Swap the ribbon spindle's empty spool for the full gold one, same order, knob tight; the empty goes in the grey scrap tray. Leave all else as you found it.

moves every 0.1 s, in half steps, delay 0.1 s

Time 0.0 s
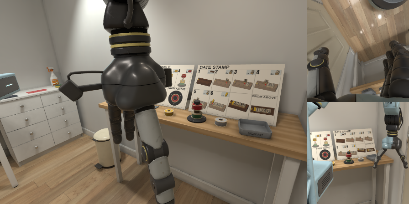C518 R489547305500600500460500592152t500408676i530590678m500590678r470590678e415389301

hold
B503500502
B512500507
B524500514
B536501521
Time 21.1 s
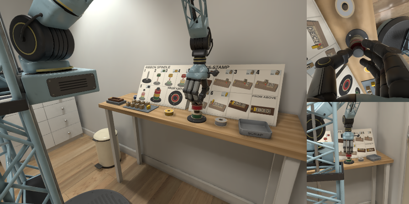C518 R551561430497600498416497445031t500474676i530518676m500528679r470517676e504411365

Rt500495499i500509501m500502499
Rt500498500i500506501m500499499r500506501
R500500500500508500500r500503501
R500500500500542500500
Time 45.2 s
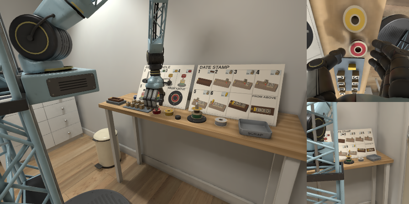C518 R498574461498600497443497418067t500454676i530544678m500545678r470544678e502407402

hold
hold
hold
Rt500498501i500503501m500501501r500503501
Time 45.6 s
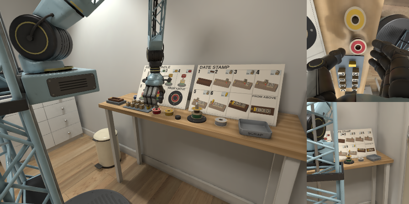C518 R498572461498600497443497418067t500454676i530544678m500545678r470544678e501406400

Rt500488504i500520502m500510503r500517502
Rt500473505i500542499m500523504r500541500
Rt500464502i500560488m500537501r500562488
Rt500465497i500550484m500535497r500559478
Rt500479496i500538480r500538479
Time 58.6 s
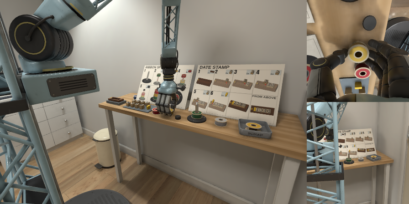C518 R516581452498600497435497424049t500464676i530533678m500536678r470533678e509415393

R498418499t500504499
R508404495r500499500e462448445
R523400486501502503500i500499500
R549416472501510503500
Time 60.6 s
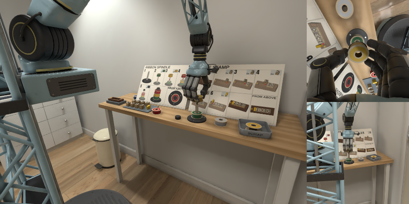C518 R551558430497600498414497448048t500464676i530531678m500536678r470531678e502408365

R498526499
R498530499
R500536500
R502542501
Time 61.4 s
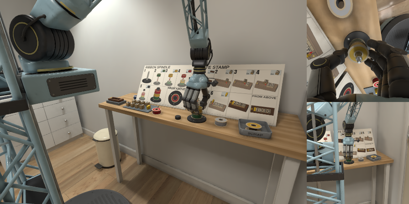C518 R551573430497600498414496449049t500464676i530531678m500536678r470531678e509417368

Rt500499500i500502500m500501500r500502500
Rt500499500m500501500
Rt500497500i500504500m500503500r500504500
Rt500493500i500509500m500506500r500509500
Rt500491500i500511500m500508500r500511500
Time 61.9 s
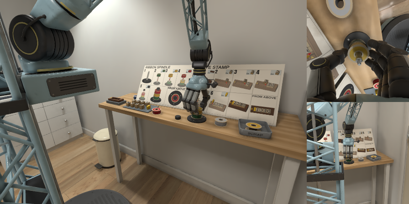C518 R551574430497600498414497449053t500462676i530534678m500538678r470533678e510418368

Rm500506500
Rm500502500
R500494500
R500474500
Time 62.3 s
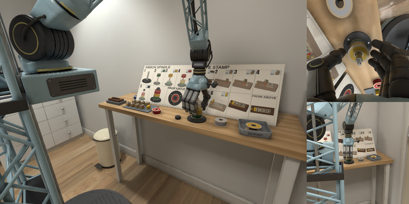C518 R551574430497600498414497449068t500454676i530544678m500545678r470543678e510418368

R497450501
R492420505
R479408510500498500500
R444434533499488502500
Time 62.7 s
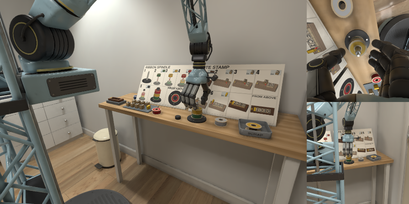C518 R550563431497600498414497449068t500454676i530544678m500545678r470544678e505411367

R407472553499478502500
R393494565499474502500
R389498563500474500500e483478541
R390500561500476500500
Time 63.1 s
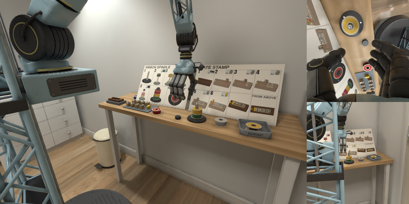C518 R534554440498600498422497438068t500454676i530544678m500545678r470544678e498401372

R390502561501476503500
R391508564501474503500
R397524558499474502500
R420552544500482500500
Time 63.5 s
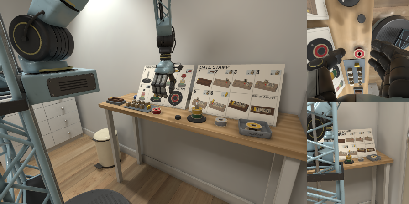C518 R510555454498600497435497424068t500454676i530544678m500545678r470544678e495397383

R447572531502490501500
R475566513
R493544503
R500520500500500500500
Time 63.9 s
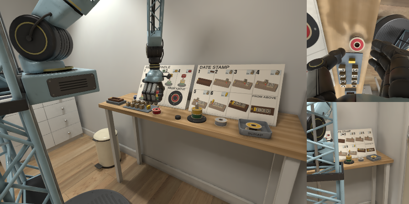C518 R497568461498600497443496418068t500454676i530544678m500545678r470544678e499403398

hold
hold
hold
hold
R502518501
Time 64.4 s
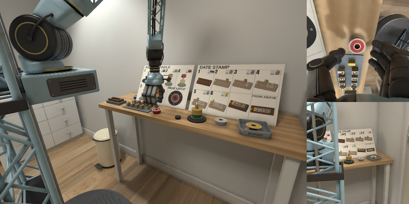C518 R497571461498600497443496418068t500454676i530544678m500545678r470544678e500405400

R502536501
R502546501
R500544500t500502500i500498500m500498500r500499500e519530522
R500534500t500505500i500495500m500495500r500495500e514524519
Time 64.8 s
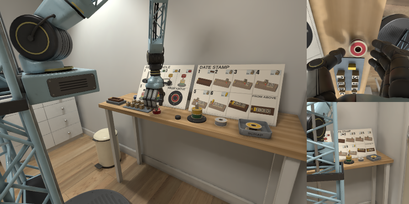C518 R497577461498600497443496418068t500454676i530544678m500545678r470544678e503409403

R500522500t500509500i500492500m500491499r500492500e509514515
R500510500t500511500i500490500m500489499r500489500e504506509
R500504500t500503500i500499500m500499500r500499500e501502503
R500500500t500503499i500499500m500499500r500499500
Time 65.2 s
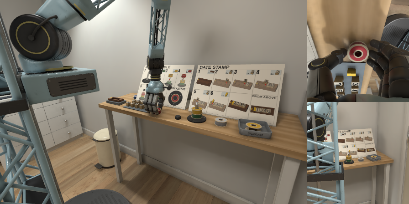C518 R497583461498600497443496418053t500461676i530537678m500537678r470537678e505413406

Rt500503499i500499500m500498500
Rt500505499i500496500m500496500r500497500
hold
R500488500
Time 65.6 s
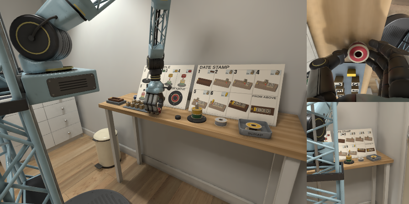C518 R497583461498600497443496418050t500464675i530535678m500537678r470536678e505413406

R500468500t500504500m500495499r500498500
R500438500i500499500
R498410499
R513396491500502500500i500498500m500494499r500498500
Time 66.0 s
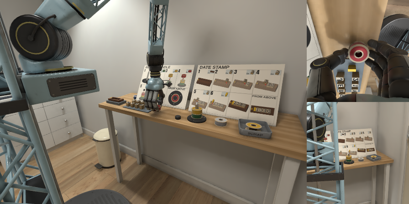C518 R497576461498600497443497418049t500465676i530533678m500537678r470533678e502408402

R534398479500506500500t500504499
R563420464501514503500e476468411
R589454450501520503500e499494416
R604482440499524502500e511512431
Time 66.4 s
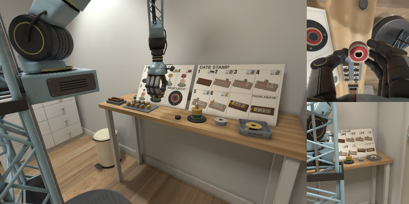C518 R505555457499600497438497421048t500465676i530531678m500536678r470531678e493396387

R608496438499526502500
R608498438500526500500
R609500436500524500500
R604502440500522500500
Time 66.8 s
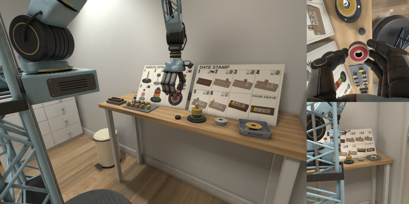C518 R527552444497600498425496434048t500465676i530531678m500536678r470531678e496399373

R596506445499522497500
R576512455499518497500
R549518472499512497500
R525516487
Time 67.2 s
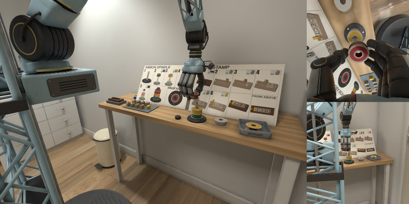C518 R548554432496600498416496447048t500465675i530531678m500536678r470531678e500405365

R508508498
R500502500500500500500
R498500499500500500500
hold
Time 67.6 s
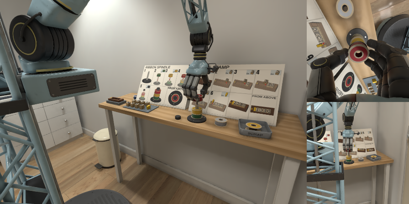C518 R551556430497600498414496449048t500465675i530531678m500536678r470531678e502407365

R499506502
R499516502
R500526500
R500528500
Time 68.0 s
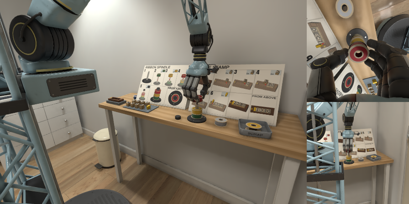C518 R551558430497600498414497449048t500465675i530531678m500536678r470531678e503408365

R500528500
R500530500
R500528500t500502500m500497500
R500524500t500499500m500499500
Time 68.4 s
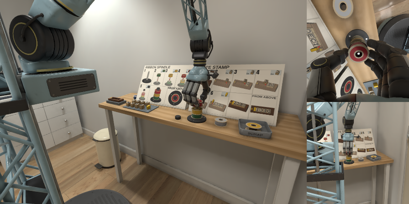C518 R551564430497600498414496449048t500465675i530531678m500536678r470531678e506412367

R500516500i500501500m500501500r500501500
Rt500499500
Rt500499500i500502500m500501500r500502500
Rt500498500i500502500m500501500r500502500
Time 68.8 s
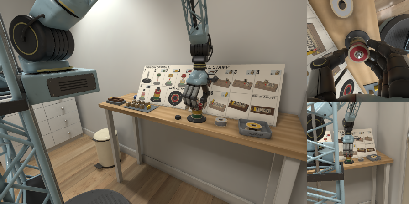C518 R551568430497600498414497449051t500464676i530532678m500538678r470532678e507414368

Rt500495500i500506500m500505500r500506500
Rt500492500i500510500m500508500r500510500
Rt500491500i500510500m500508500r500510500
Ri500507500m500504499
Ri500504500m500500499
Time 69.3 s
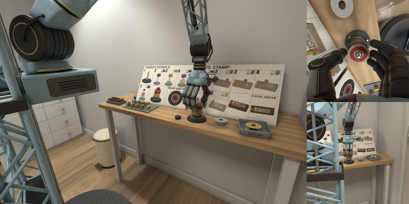C518 R551568430497600498414497449062t500459676i530539678m500543678r470539678e507414368

R500484500m500499500
R497460501t500501500i500499500r500500501
R478442505500496500500t500505500i500495500m500496500r500496500
R450436511500490500500t500508500i500492500m500493500r500492500
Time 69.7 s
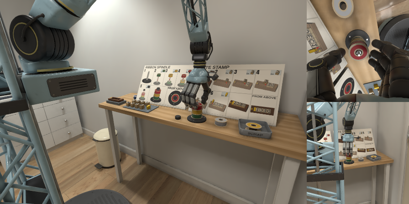C518 R551564431497600498414497449068t500454676i530544678m500545678r470544678e505411367

R420462518500484500500t500510500i500490500m500490500r500490500e462454500
R395500521499478502500t500505500i500495500m500490500r500495500e475470513
R406544518499480502500t500505500i500495500m500495500r500495500e501496529
R437574514499488502500t500501500i500499500m500500499r500499500
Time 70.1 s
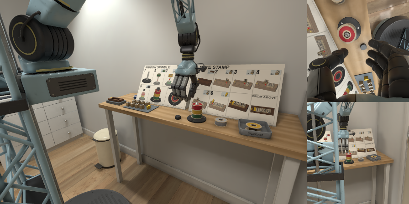C518 R535556434498600498421497439050t500462676i530535678m500536678r470535678e497402368

R467576507t500504500i500498500m500499500r500498500
R489558502t500502500i500498500m500498500r500498500
R496530500i500499500m500500501r500499500
R500510500
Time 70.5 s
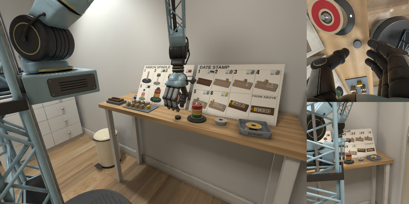C518 R526571436497600497424496435045t500465676i530533678m500534678r470533678e503407375

Rt500501500m500499500
R500500500t500504499i500498500m500497499r500498500
Rt500505499i500497500r500497500
R501512498t500500501i500499500m500499500r500499500
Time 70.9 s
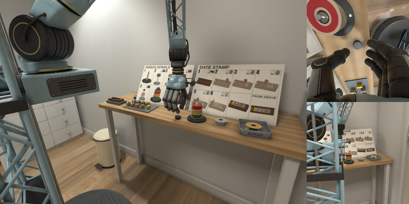C518 R526572436497600497424496435042t500467675i530531678m500532678r470532678e504408376

R503528499t500498500i500501500
R503540499r500501500
R503542499t500501500i500499500r500499500
R501536498501500498500t500505500i500496500m500496500r500496500
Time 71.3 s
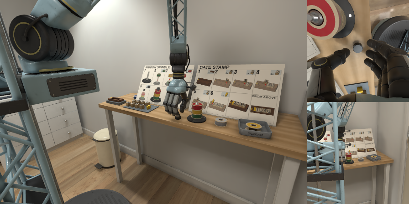C518 R526579436497600497424496435042t500466675i530531678m500532678r470531678e507412378

R500524500t500508500i500492500m500493500r500492500
R498512499t500510500i500490500m500490500r500490500
R500504500t500504500i500495500m500495500r500495500
Rt500501500i500495500m500501500r500496500
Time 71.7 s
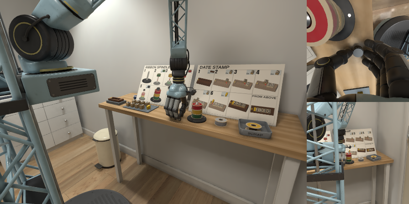C518 R526583436497600498424497435028t500474676i530523678m500525678r470523678e509415380

Rt500502499i500501500m500499499r500501500
R500500500t500505498i500499499m500496498r500499499
R500484500t500507498i500499499m500495499r500498499
R500458500t500506498m500495499
R500424500i500498500m500494499
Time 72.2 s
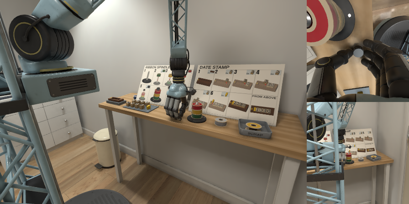C518 R526582436497600498424497435027t500475675i530521677m500526678r470521677e509414380

R503396499t500505499
R524388496499504502500m500492498r500499500e452448446
R554398489499508502500
R586434481501514503500i500499500r500498500
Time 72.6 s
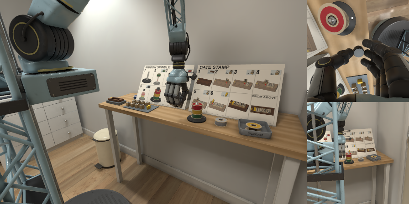C518 R528562435498600497423497436027t500477675i530519677m500527678r470519677e499402372

R604474478501518503500t500505499m500491498
R590504481502514501500
R557520489500508500500
R525518494
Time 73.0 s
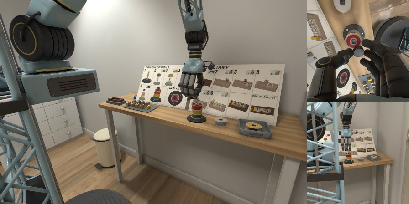C518 R548554431497600498417496444027t500476675i530518677m500526679r470518677e500405364

hold
R501502498
R500500500
hold
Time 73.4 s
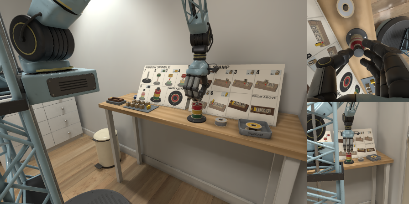C518 R551556430497600498416496445027t500476675i530518677m500526679r470518677e502408365

hold
R500506500
R502510501
R502512501
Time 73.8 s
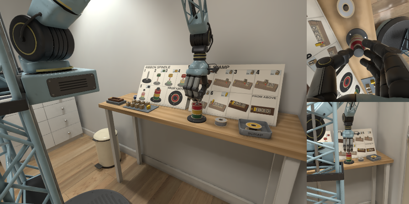C518 R551557430497600498416496445027t500476675i530518677m500526679r470518677e502408365

R500510500
R498510499
R500510500
hold
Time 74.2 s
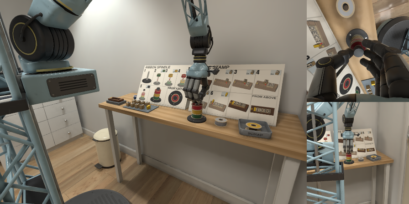C518 R551559430497600498416496445027t500476675i530518677m500526679r470518677e504409366

hold
hold
hold
R500502500501542498500t500509497i500498499m500490497r500498499
R498504499501586498500i500497499m500489497
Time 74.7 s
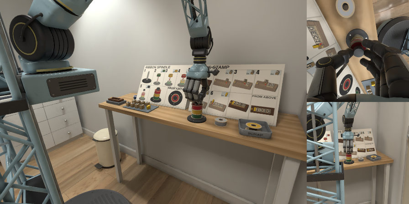C518 R551560430497600498416496445027t500476676i530518677m500526679r470518677e504410366

R498502499500600500500
R498502499500600500500
R498502499500602500500
R498502499500604500500
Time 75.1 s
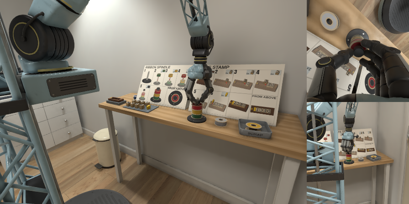C518 R551560430497600501401497511026t500477675i530516676m500526678r470516676e501405373

R498502499500604500500
R497502501500604500500
R497502501498604499500
R497502501498606499500
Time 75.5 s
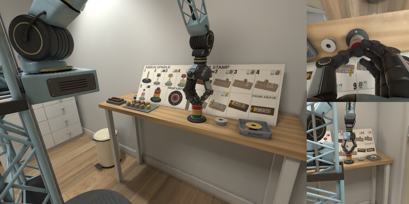C518 R551560430498600503438496578026t500477676i530516676m500526678r470516676e497400383

R497502501500606500500
R496502502500608500500
R498502503500608500500
R498502503500610500500
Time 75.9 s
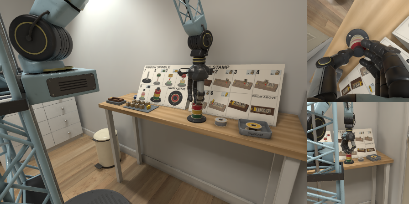C518 R550561429500600504514496599026t500477675i530516676m500526678r470516676e493396395

R499502502500610500500
R501502503500610500500
R500502504498610499500
R501502503498610499500
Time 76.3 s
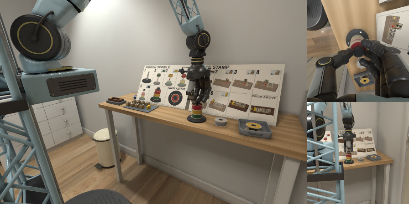C518 R550561429503600503583496556026t500476676i530516676m500525678r470516676e488394408

R502502504500608500500
R502502504500606500500
R503502502500606500500
R502502501500606500500
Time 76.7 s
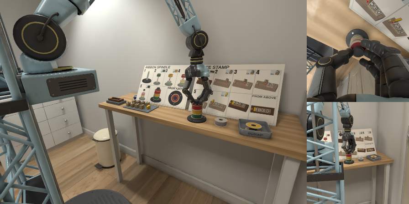C518 R550561430504600500597496478026t500476676i530516676m500525678r470516676e483395422

R502502501500604500500
R502502501499604502500
R502502501499604502500
R503502499500602500500
